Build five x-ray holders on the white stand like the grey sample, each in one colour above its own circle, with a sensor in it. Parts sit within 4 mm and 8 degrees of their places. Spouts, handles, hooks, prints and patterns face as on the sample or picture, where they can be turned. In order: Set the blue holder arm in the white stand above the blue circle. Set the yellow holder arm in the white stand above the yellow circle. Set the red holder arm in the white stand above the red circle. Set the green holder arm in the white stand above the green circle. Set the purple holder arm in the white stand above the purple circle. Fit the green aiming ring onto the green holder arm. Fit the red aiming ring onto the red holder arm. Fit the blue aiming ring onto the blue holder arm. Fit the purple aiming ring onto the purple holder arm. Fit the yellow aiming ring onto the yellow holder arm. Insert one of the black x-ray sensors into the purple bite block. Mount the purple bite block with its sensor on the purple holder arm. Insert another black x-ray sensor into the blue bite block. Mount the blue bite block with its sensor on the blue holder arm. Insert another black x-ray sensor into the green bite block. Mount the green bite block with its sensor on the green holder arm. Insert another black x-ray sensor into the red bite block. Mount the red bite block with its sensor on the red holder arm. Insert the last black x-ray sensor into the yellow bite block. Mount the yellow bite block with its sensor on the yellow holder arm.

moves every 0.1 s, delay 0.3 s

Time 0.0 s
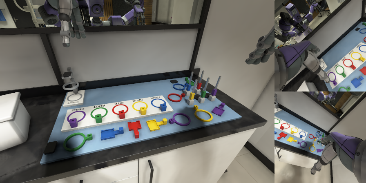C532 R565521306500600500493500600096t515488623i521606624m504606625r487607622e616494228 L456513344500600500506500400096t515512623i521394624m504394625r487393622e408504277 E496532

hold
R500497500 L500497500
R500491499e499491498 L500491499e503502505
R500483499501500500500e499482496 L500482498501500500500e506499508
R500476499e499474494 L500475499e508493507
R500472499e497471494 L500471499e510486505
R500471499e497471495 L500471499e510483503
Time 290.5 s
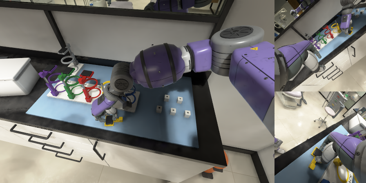C549 R469614315513599503403513482016t516524624i515566625m507544570r490540562e556539318 L390571287500600500467500405017t515476624i515430625m506457574r490460566e379527191 E486549

Rt500494500i500507500m500500501r500500501
Rt500493500i500509500m500500502r500500502
Rr500500503
Rt499498500m499500502
R500499500t500501500i500501501
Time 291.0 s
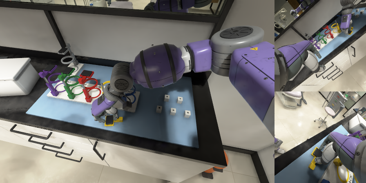C549 R469615315513599503403513482023t516520624i515571625m507544571r490540563e556539318 L390571287500600500467500405017t515476624i515430625m506457574r490460566e379527191 E486549

R500495500i500501501m500500502r500500501
R500490500t500504500i500499501
R502489502499500507500t500505500i500495500
R503491503497500513500t500505500i500494500
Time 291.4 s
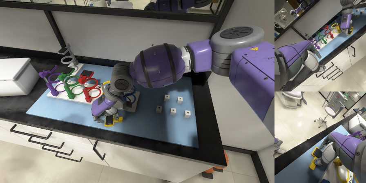C549 R469614315513599503403513482028t515517624i515576625m506544573r490540565e556539318 L390571287500600500467500405017t515476624i515430625m506457574r490460566e379527191 E486549

R504496503498500511500t500504500i500494500
Rt500504500i500494500
Rt500504500i500494500
Rt499504500i500493500
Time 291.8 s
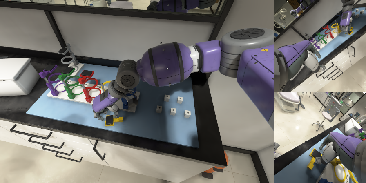C549 R470610316501600500402501482020t516522624i515571626m507544574r490540566e563540317 L390571287500600500467500405017t515476624i515430625m506457574r490460566e379527191 E486549

Rt499504500i500494500
Rt500504500i501493500
Rt500505500i501494500
Rt500505500
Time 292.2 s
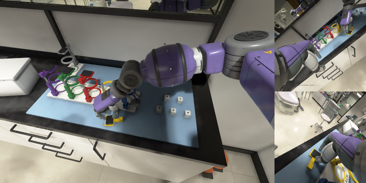C549 R470610316500600501402500482011t515527624i515563626m507544575r490540566e564540317 L390571287500600500467500405017t515476624i515430625m506457574r490460566e379527191 E486549

R500499500t500505500
Rt500505500
Rt500501500i500498500
Rt500505499i500494498m500500499r500500499
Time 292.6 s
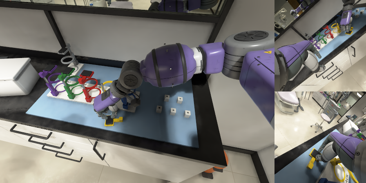C549 R470610316500600500402500482003t515533624i516557626m507544575r490540566e564540317 L390571287500600500467500405017t515476624i515430625m506457574r490460566e379527191 E486549

R500502500t500502499i500498499r500501500
R501504499t500502500i500502500m499500500
R501506499499500500500r500500501
R501507499
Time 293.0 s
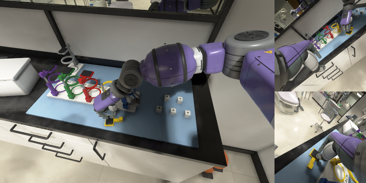C549 R470610316500600501402500482000t515537624i517553625m507544574r490540565e564540317 L390571287500600500467500405017t515476624i515430625m506457574r490460566e379527191 E486549

R500507500e498500500
R500509500
R501510500
hold
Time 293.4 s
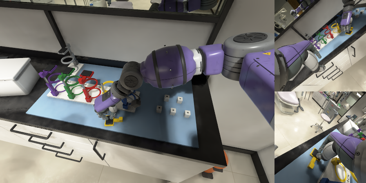C549 R470612316500600500402500482000t515539624i516556625m506544574r490540566e563541317 L390571287500600500467500405017t515476624i515430625m506457574r490460566e379528192 E486549

Rt500495502
Rt500492503
Rt500491503
Rt500490503
Rt500489503
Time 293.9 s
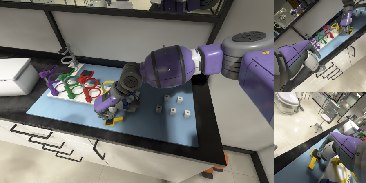C549 R469612316499600500402499482000t515542623i516557626m506544574r490540566e563541317 L390572287500600500467500405017t515476624i515430625m506457574r490460566e379527192 E486549

Rt500488503
Rt500487504
Rt500486504
Rt500485504
R503510499t500485503
R503512499t500484503
R503513499t500483503
hold
R504513500t500483504
Rt500483504
Rt500482504
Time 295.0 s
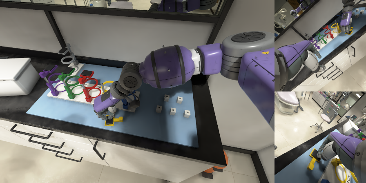C549 R469612316499600500402499482000t515540623i516557626m506544574r490540566e563541317 L390572287500600500467500405017t515476624i515430625m506457574r490460566e379528192 E486549

hold
R504514500t500481504
R504515500t499480504
R505516499
R505518499t499480504
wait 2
Rt499480503
R506519500
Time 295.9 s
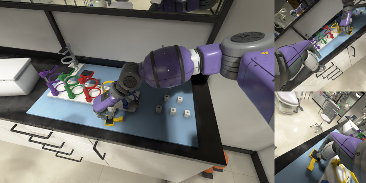C549 R468612316499600500402499482000t515539624i516557626m506544574r490540566e562541318 L390572288500600500467500405017t515476624i515430625m506457574r490460566e379528192 E486549

Rt499479503
R506516500
R506510500
R505504500t499473503i499505500
R505500500t500466502i499510500
R504500499500500499500t500462498i499515500
R501498498500501499500t500490498i499515500
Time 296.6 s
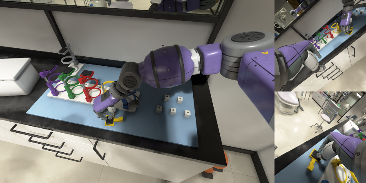C549 R469611316500600500402500482001t515534625i516557626m506544574r490540566e563541317 L390571287500600500467500405017t515476624i515430625m506457574r490460566e379527192 E486549

R499498498501502498500t500506498
R499500497501502497500t501514500
R499500497500503497500t501510500
R499501497500503497500t500505500
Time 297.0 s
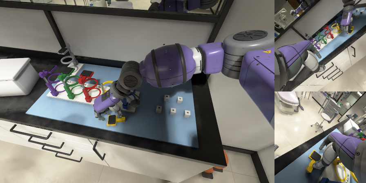C549 R470611315502600500401502483037t515507625i515574626m506544574r490540566e563540317 L390571287500600500467500405017t515476624i515430625m506457574r490460566e379527191 E486549

R499501497501503496500
R499501497500503496500
R499500497500503496500
R499501497500503496500
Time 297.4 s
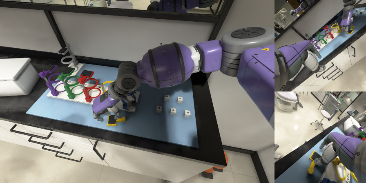C549 R470611314507600501401507487028t515517625i515576625m506544574r490540566e561539318 L390571287500600500467500405017t515476624i515430625m506457574r490460566e379527192 E486549

R499501497500503497500
R500501497500503497500
R500502498500502498500
R499505499
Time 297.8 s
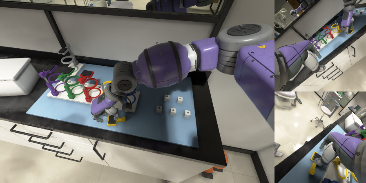C549 R469611313512599501401512492028t515517625i515576625m506544574r490540566e558538318 L390571287500600500467500405017t515476624i515430625m506457574r490460566e379527192 E486549

R500508499500500499500
R500508500
R500506500e498500500
R500505500
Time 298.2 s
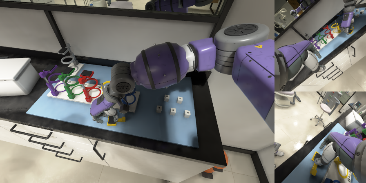C549 R469612312514599500401514493028t515517625i515576625m506544574r490540566e557538318 L390571287500600500467500405017t515476624i515430625m506457574r490460566e379527192 E486549

R500505500t500501500
Rt500502500
hold
Rt500504500
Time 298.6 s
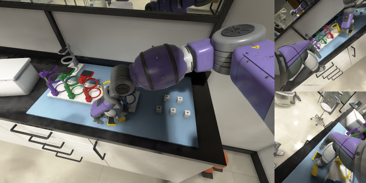C549 R469614312515599501401515493029t515516625i515576625m506544574r490540566e556538319 L390571288500600500467500405017t515476624i515430625m506457574r490460566e379528192 E486549

R500502500
Rt500503499
Ri500501500
hold
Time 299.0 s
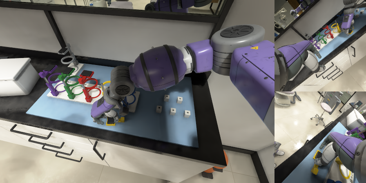C549 R469615312514599501401514493027t515518625i515575625m506544574r490540566e556539318 L390571287500600500467500405017t515476624i515430625m506457574r490460566e379528192 E486549

Rt500499500
hold
Rt500503501i500496500
R501501500i500495500
R502502500t500504500
R503502500t500502500i500499500
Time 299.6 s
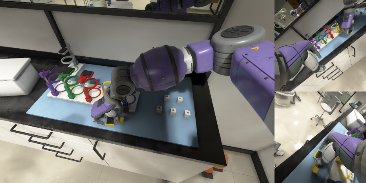C549 R469615312514599501401514493025t515519624i515575625m506544574r490540566e556539318 L390571287500600500467500405017t515476624i515430625m506457574r490460566e379528192 E486549

Rt500506499i500495499m501500499r500500499
Rt500512497i501487497m501500497r500500497
Rt501517496i502482496
Rm500500497r500500497
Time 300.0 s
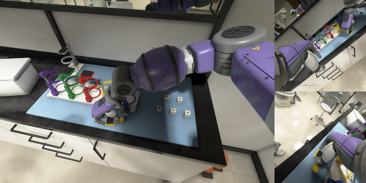C549 R470615312514599501401514493021t515523624i515573625m506544574r490540566e557539318 L390571287500600500467500405017t515476624i515430625m506457574r490460566e379528192 E486549

Ri502484496m500500497r500500497
Rt501514496i502484496m500500497r500500497
Rt501513497i502486497r500500497
Rt500506499i501493499r500500499
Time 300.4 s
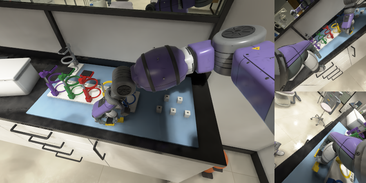C549 R470615312514599501401514493015t515527624i515569625m507544570r490540562e557539318 L390571287500600500467500405017t515476624i515430625m506457574r490460566e379528192 E486549

Rt500499500i501500500m500500502r500500502
Rt500499500i500501500m500500502
Rt500498500i500501500
Rt500498500i500502500
hold
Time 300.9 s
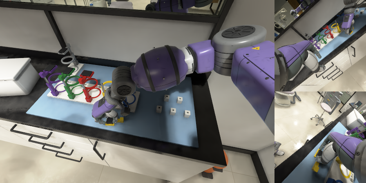C549 R470615312514599501401514493017t515526624i515571625m507544569r490540561e557539318 L390571287500600500467500405017t515476624i515430625m506457574r490460566e379528192 E486549

hold
hold
hold
R500499499i499502500
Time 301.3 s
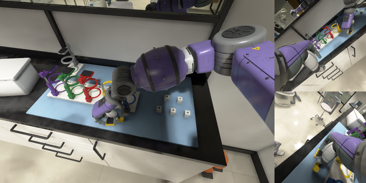C549 R470615312514599501401514493019t515524624i515571625m507544570r490540562e557539318 L390571287500600500467500405017t515476624i515430625m506457574r490460566e379528192 E486549

R500495499
R500489500t500499501i500503501m500500503r500500502
R502489505500500505500t499503501i500497501m499500504r500500504
R505492512499500513500
R507497513499501513500t500505500i500494500
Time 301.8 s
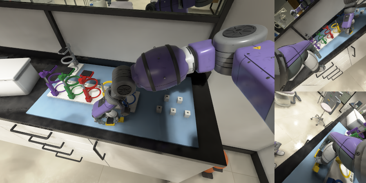C549 R470613312514599501401514493021t515523624i515574625m507544571r490540563e557538318 L390571287500600500467500405017t515476624i515430625m506457574r490460566e379528192 E486549

R505499507500501507500t500506500i500493500m500500501
Rt500505500i500493500
Rt500505500i500493500
Rt500505500i501493500
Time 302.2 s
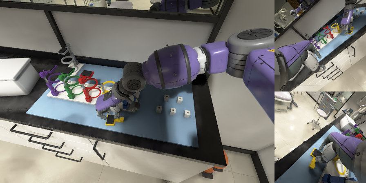C549 R472611316500600500400500494013t515528625i515568626m506544574r490540566e566540316 L390571287500600500467500405017t515476624i515430625m506457574r490460566e379527192 E486549

Rt500505500i501493500
R500501500t500502499i500496499
R499503500t501507498i501492498m500500499r500500499
Rt500501500i500498500m501500500r500499500
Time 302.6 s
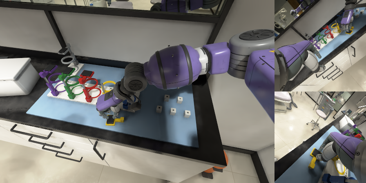C549 R472611316500600500400500494002t515534625i516560626m506544574r490540566e566540316 L390571287500600500467500405017t515476624i515430625m506457574r490460566e379528192 E486549

Rt500505499i501494499m500500499r500500499
Rt501510497i502490496m500500497r500500497
Rt500499500i500502500m499500500r500501500
Rr500500501
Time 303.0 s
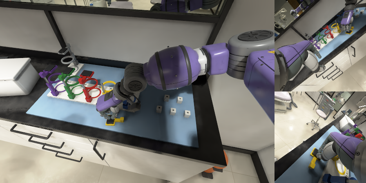C549 R472612316500600500400500494000t515538624i516554625m507544574r490540566e566540316 L390571287500600500467500405017t515476624i515430625m506457574r490460566e379528192 E486549

R500501501m500500502r500500502
R501503502
R501505502
R500507502
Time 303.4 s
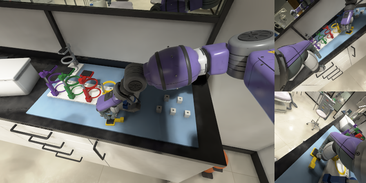C549 R472612316500600500400500494000t515538624i517555625m506544574r490540566e566540316 L390571287500600500467500405017t515476624i515430625m506457574r490460566e379528192 E486549

R499508501t499500501
R500509501t500504499i500497499
Rt500511496i501493497m500500497r500500497
R501508501t501516494i502490496
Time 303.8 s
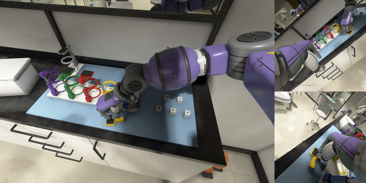C549 R471613317500600500400500494000t516535625i517554624m506544574r490540566e565541317 L390571288500600500467500405017t515476624i515430625m506457574r490460566e379528192 E486549

Rt501514495i501493497m500500497r500500497
R499506500500499500500t501515495i501494498m500500497r500500497
R499506500t501516494i501493497m500500497
Rm500500497r500500497
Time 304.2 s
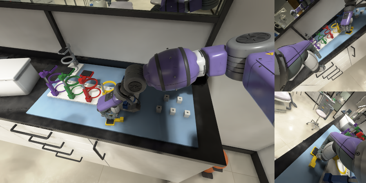C549 R471613317500600500400500494000t516537624i518548622m506544571r490540563e565541316 L390572288500600500467500405017t515476624i515430625m506457574r490460566e379528192 E486549

Rm500500497r500500497
R499503500t501515495i501494498m500500497 L502496502t500497500i500503500
R499498500r500501498 L506491505500499500500t500493499i500507499m500500498r500499498
R499491500t501512496i501497499e500492501 L518491512500498500500t500498500i500503500m500499500r500499500
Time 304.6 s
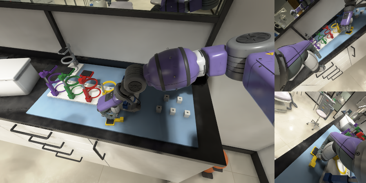C549 R471613317500600500400500494000t516537624i518548622m506544568r490540560e565541316 L390572288500600500467500405017t515476624i515430625m506457574r490460566e379528192 E486549

R500485500t500500499i499507501m500500502r500500503 L535495520500497501500t500502500i500499500m500500501r500500501
R509477497500503500500t500488501i498517502m500500505r500499506 L549502526500496501500m500500501
R523469492500506500500t500485501i498518502 L557509528500495501500
R538466489500510500500m500500502r500500505 L557513526501495501500
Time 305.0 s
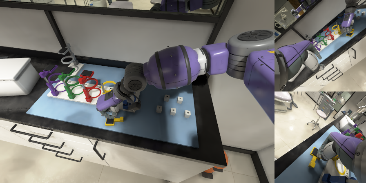C549 R472610317500600500400500493000t515539623i517551623m506544566r490541558e566539317 L398569292500600500470500405013t515473624i515434625m506456574r490459566e378527197 E486549

R551467488499513500500m500500502 L559516525501495501500
R558472490499514500500m500500502 L558518522500494500500
R561475494499515500500m500500502r500500501e561485459 L558519521500494500500e505507566
R563477498500516500500m500500502 L559521519501494500500e512508569
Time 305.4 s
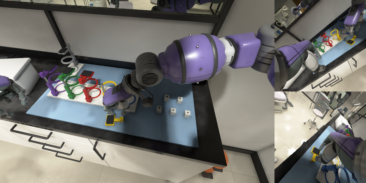C549 R486597313500600500400500507016t515525624i516568625m506544570r490540565e582532311 L421573303498600500476500403016t515475624i515432625m506457574r490460566e374528217 E486549

R565478502500516499500m500500502 L559522518501494501500
R565480505499515499500 L559523515500494501500
R564482509499515499500 L558525513500494501500
R565483513499515499500 L559527511501495501500e543522563
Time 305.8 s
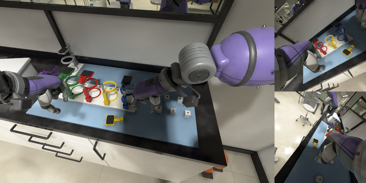C549 R511587311499600501404499528017t515524624i516569625m506544573r490540566e607527291 L445582311497600500484500401016t515475624i515432625m506457574r490460566e379532245 E486549

R564483517499514499500 L558529508501495501500e547523555
R562483520500514500500 L553532505500495500500e548526544
R563484523500514500500 L547538502500495500500e546530534
R561485525500514500500 L533535500500496500500
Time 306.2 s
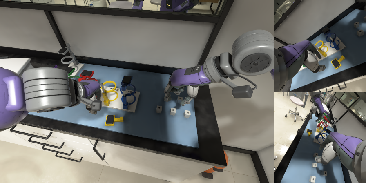C549 R534580315500600500411500545017t515524624i516569625m506544574r490540566e619528271 L466591315495600500491500400016t515475624i515432625m506457574r490460566e390539266 E486549

R555486526500512499500 L517526499
R544488523500510499500 L505516500
R530493517500507499500
R517497510
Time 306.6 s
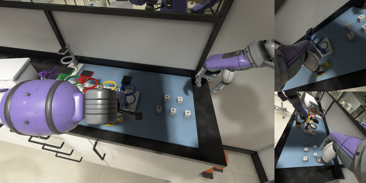C549 R562573326499600500423499563017t515524624i516569625m506544574r490540566e623530252 L483606316495600500498499400016t515475624i515432625m506457574r490460566e409551280 E486549

hold
R501500501
hold
hold
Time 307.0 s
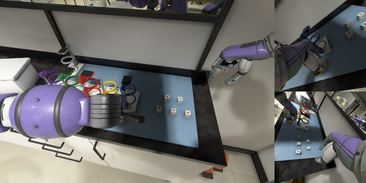C549 R570571331500600500427500568017t515524624i516569625m506544574r490540566e624530251 L483608316495600500498500400016t515475624i515432625m506457574r490460566e410552280 E486549

hold
L500508500501498501500t500497500i500502500
L500516500501497501500t500496500i500503500r500500499
L500518500500497501500t500499500i500501500
L499515500t500496500i500504500
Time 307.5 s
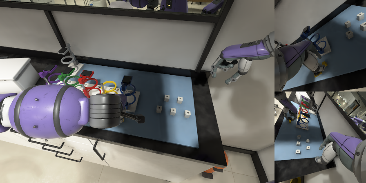C549 R570571331500600500427500568017t515524624i516569625m506544574r490540566e624530251 L483608316495600500499500400015t515475624i516432625m506457574r490460566e410553280 E486549

L499509500i500504500
Lt500496500i500504500
Lt500497500i500505500
Lt500497500i500505500
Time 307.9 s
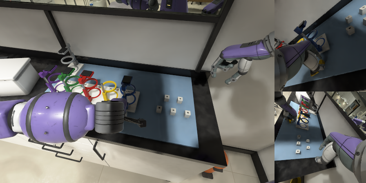C549 R570571331500600500427500568017t515524624i516569625m506544574r490540566e624530251 L483614316494600500501500400009t515470624i516436625m506457574r490460566e411556279 E486549

Lt499497500i500505500
Lt500498499i500503499
Lt501492498i502508497m500500498r500500499
Lt502485495i503514494m500500497r500500497
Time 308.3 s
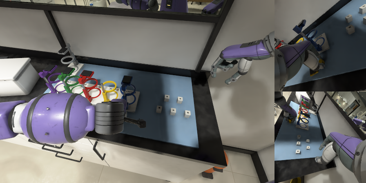C549 R570571331500600500427500568017t515524624i516569625m506544574r490540566e624530251 L483615316494600500501500400004t515468624i516440626m506457574r490460566e411556279 E486549

L500499500t502483494i503515494m500500497
L500493500i502515494m500500497r500500497
L499484499500502500500m500500497r500500497e496488502
L496469495500509500500m500500497e486477499
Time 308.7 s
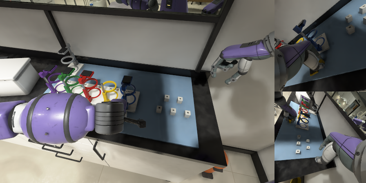C549 R570571331500600500427500568017t515524624i516569625m506544574r490540566e624530251 L483615316494600500501500400003t515467624i517442625m506457572r490460564e411556279 E486549

L491457491500518500500m500500497r500500497e475467493
L487451489500525501500e466461485
L485452491500530501500m500500497r500499497e464459479
L485454495500533501500e465459474
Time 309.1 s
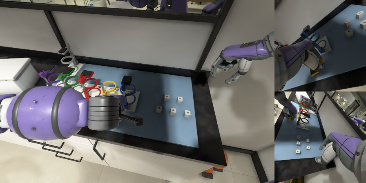C549 R570571331500600500427500568017t515524624i516569625m506544574r490540566e624530251 L482606315494600501493500400002t516466624i516442625m506456568r490460560e409552279 E486549

L486461499500534502500m500500497
L487465504500533501500m500499498r500499499
L487469507500534501500
L488472511500533500500
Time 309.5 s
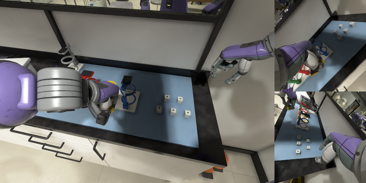C549 R570571331500600500427500568017t515524624i516569625m506544574r490540566e624530251 L475585312493600505447500415002t515466624i516442625m507456565r490459557e392532269 E486549

L489476515501533500500m500499499r500499499
L490481519501533500500
L490485523502533500500
L491491527501534500500
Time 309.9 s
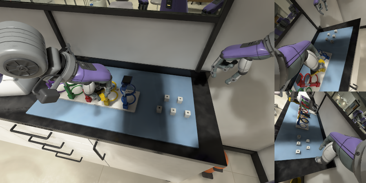C549 R570571331500600500427500568017t515524624i516569625m506544574r490540566e624530251 L470573316495600508414500449003t515466624i516442625m507455563r490458556e388525263 E486549

L492498530501534501500
L494509531501531501500
L495518530502527500500
L497521521501517500500e519510518
